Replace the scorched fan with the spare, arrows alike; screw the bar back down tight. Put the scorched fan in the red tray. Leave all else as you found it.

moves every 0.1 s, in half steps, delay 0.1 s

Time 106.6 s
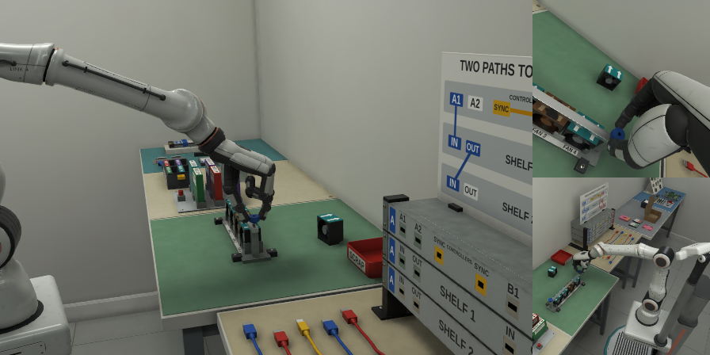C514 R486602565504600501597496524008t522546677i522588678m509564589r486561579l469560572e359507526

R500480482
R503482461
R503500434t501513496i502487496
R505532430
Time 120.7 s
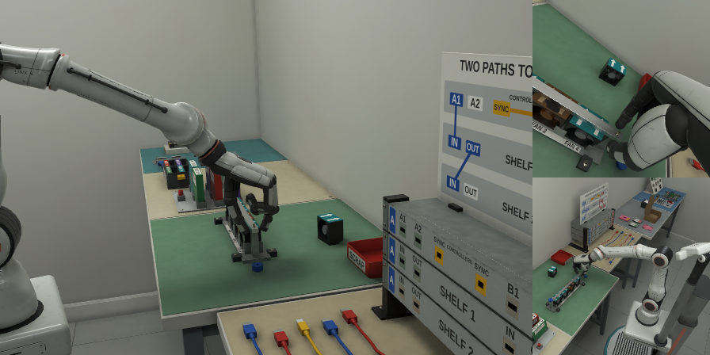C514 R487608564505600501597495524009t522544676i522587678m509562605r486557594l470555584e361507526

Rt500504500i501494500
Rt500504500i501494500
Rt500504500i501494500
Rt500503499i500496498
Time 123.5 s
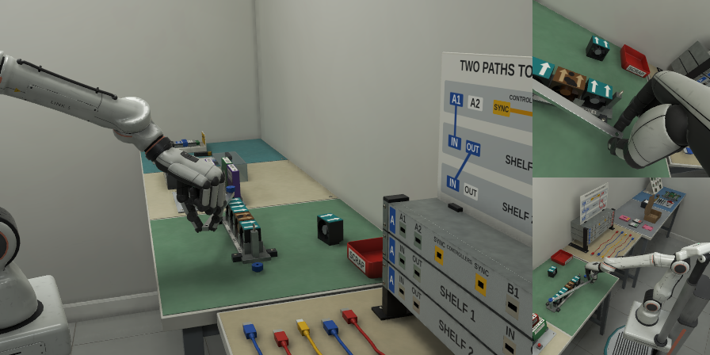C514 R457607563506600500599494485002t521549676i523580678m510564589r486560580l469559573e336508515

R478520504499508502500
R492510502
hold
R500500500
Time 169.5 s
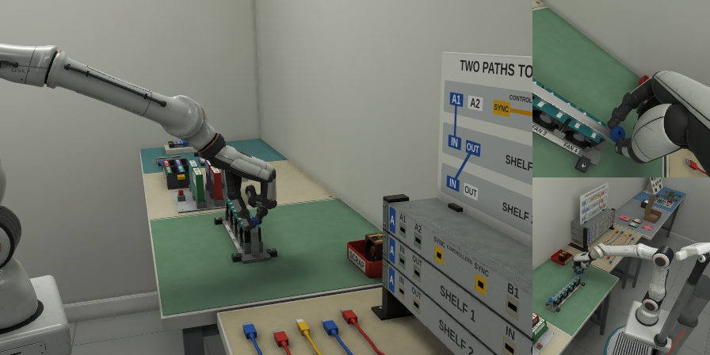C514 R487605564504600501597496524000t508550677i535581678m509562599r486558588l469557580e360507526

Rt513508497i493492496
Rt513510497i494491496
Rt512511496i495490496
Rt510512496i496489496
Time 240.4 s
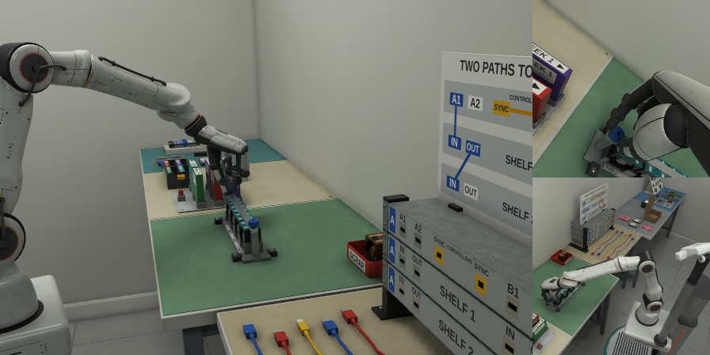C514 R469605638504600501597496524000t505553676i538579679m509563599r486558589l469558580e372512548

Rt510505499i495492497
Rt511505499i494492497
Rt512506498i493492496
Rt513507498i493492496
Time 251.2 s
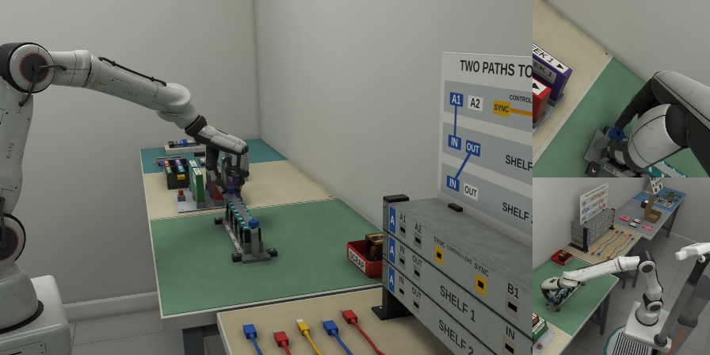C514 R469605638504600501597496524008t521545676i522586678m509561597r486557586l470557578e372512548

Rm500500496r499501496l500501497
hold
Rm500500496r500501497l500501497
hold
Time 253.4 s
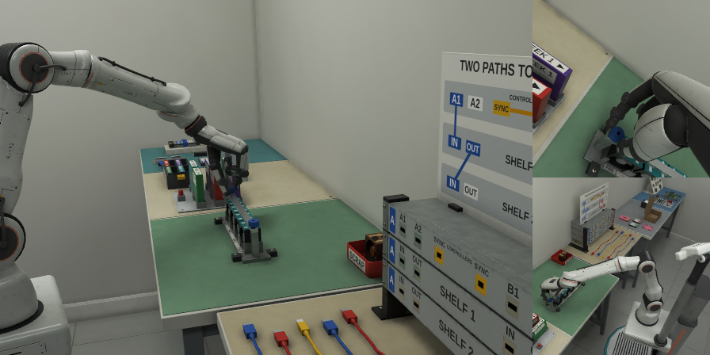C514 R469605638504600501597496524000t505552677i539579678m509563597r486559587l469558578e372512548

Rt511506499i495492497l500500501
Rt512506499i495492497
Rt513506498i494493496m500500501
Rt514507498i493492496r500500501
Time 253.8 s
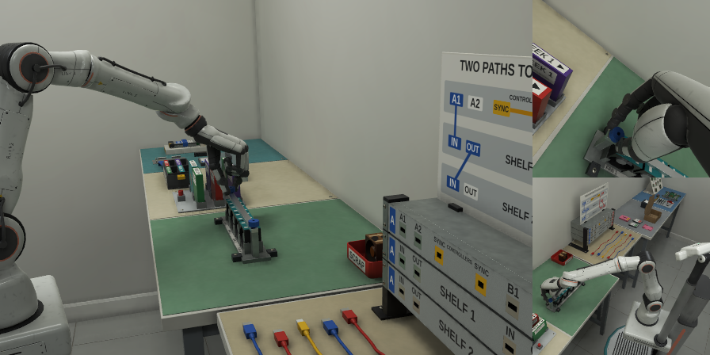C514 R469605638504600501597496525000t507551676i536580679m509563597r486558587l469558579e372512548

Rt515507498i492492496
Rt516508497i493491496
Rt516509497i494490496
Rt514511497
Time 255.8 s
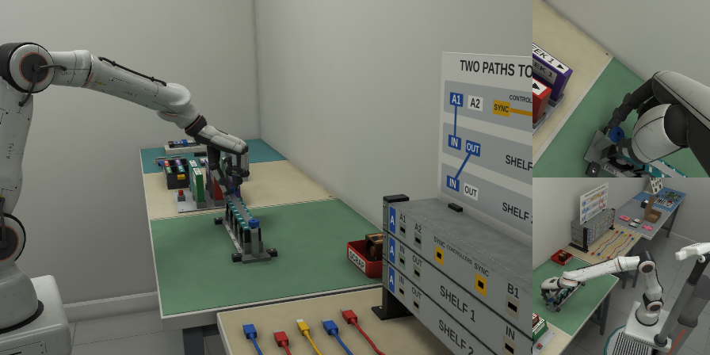C514 R469605638504600501597496525000t507551676i533582678m509563598r486558588l469558579e372512548

Rt516507498i493491496
Rt517508498i494490496
Rt515510497i495489496
Rt514511497
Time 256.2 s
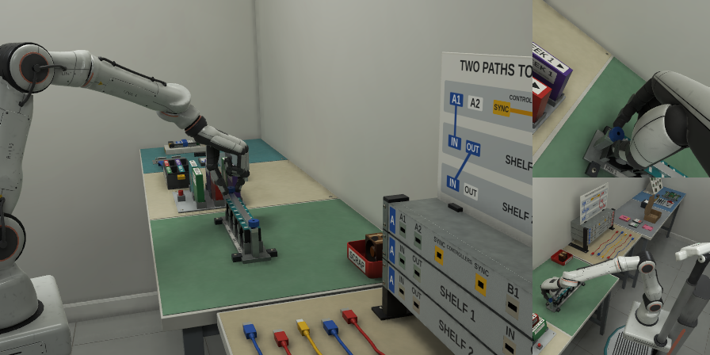C514 R469605637504600500597496525006t515547676i523585678m509563598r486558588l469558579e372512548

Rt509507498i500492498
Rt508499500i500500499
Rt508494501i499505500
Ri499505500
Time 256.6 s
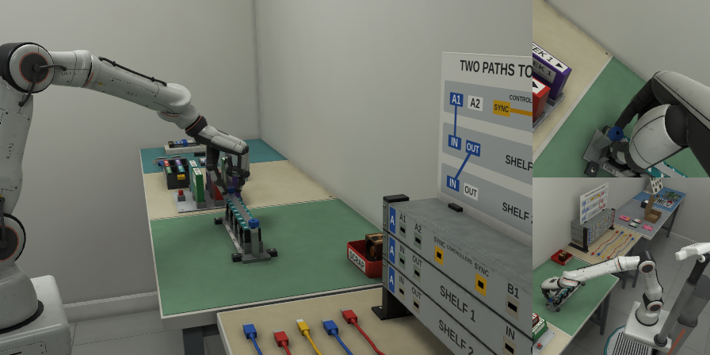C514 R469605638504600501597496525011t521543676i522588678m509563598r486558588l469558579e372512548

Rt502497500
Rt499498500i500502500
Ri501501500
Rt500501500i499500500
Rt500501500i499500500m500500503r500499502l500499502
Ri499501500r500500503l501498504
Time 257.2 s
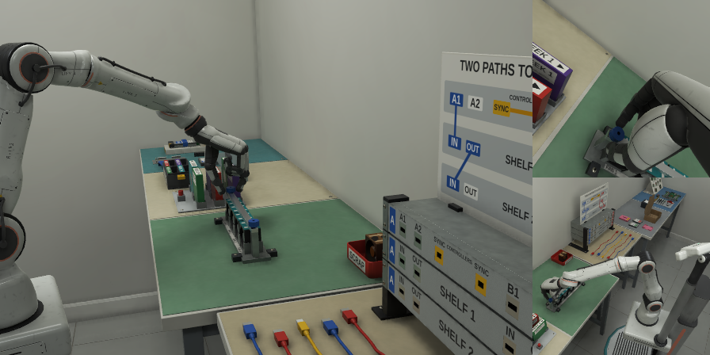C514 R469605638504600501597496524015t522541676i521591678m509563599r486558588l469558580e372512548

Rt499500500m499500503r500500503l501498504
R499496497t499495500i500505500m499500503r500500503l501498503
R499492497t499490500i500510500
R499482497t500485500i500515500m500500502r500499502
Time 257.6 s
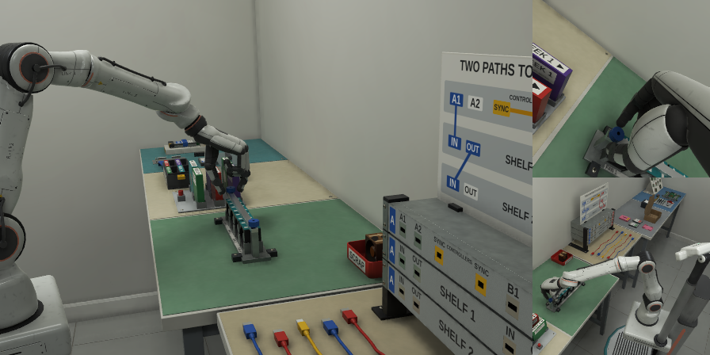C514 R469605638504600501597496524023t521536677i522596678m509563603r486558593l470555584e372512548

R499468497t500485500i499516500m500499502
R497448496504500497500
R493430492509500491500i500504500
R487426486515500485500
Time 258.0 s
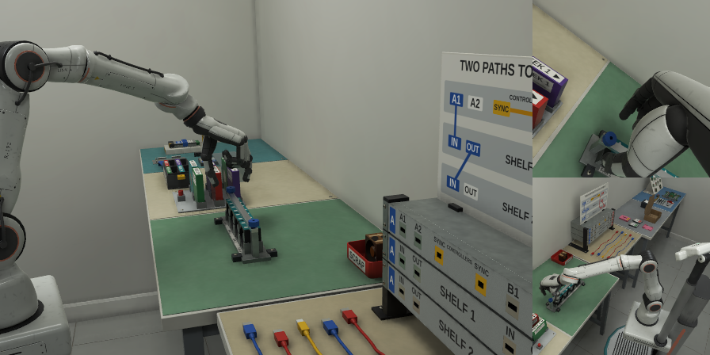C514 R468595638507600504597492524044t521522677i521612678m509562605r486557594l470555585e369511544

R484434483518500480500
R484448483518500478500
R483456484519500481500
R486462488517500484500
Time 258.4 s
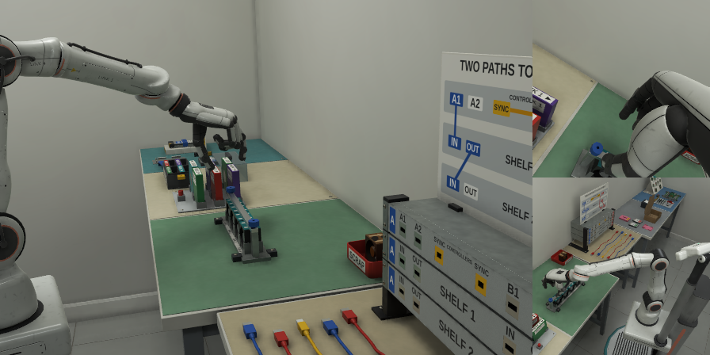C514 R466582635522596518594474522045t521521677i521612678m509562605r486557594l470555585e359507533

R490470490512500486500
R493482492507500490500
hold
hold
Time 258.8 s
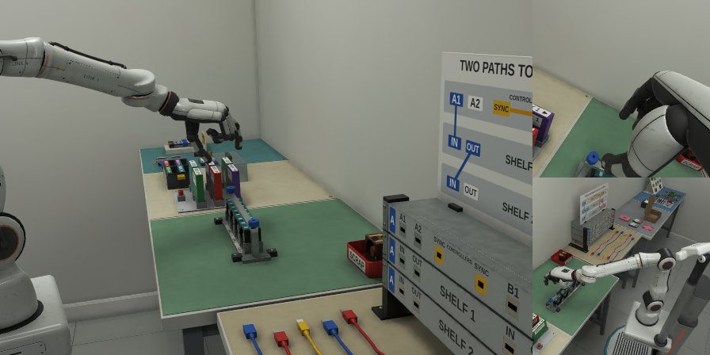C514 R465578634529593524592466520045t521521677i521612678m509562605r486557594l470555585e355507528

R501498498
hold
R499498497
hold
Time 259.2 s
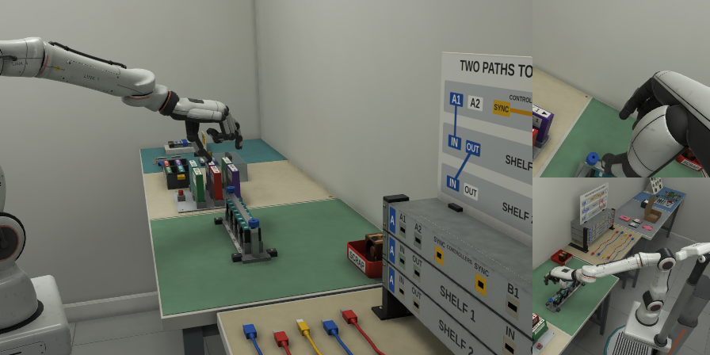C514 R465578634529593524592466520045t521521677i521612678m509562605r486557594l470555585e355507528

hold
hold
hold
hold
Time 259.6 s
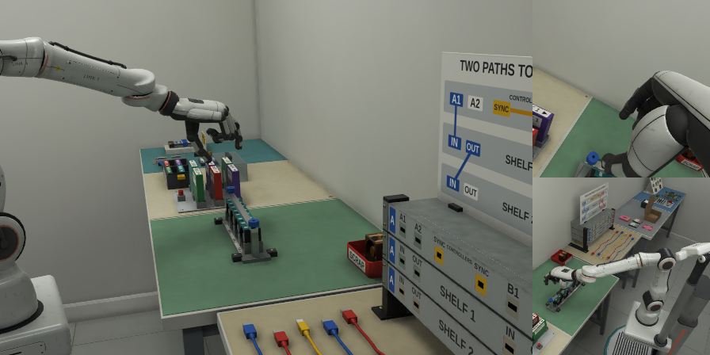C514 R465578634529593524592466520045t521521677i521612678m509562605r486557594l470555585e355507528

hold
hold
hold
hold
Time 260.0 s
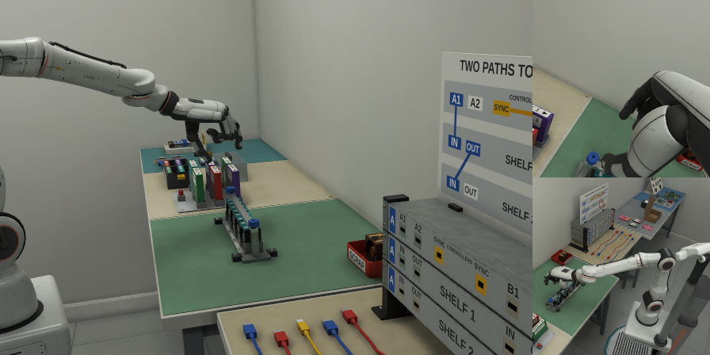C514 R465578634529593524592466520045t521521677i521612678m509562605r486557594l470555585e355507528

done
